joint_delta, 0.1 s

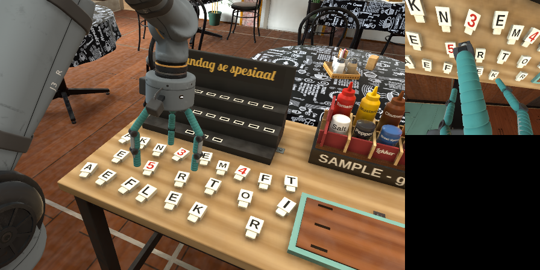R joints -9 8 39 90 -19 72 -74, 574 35 81, -18 1 -98, 81 -57 -15, 128. Torso joints 713. Base. Camera 153 -252 511, 74 35 -58, 43 -90 1

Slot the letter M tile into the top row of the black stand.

R499509496494497506541460
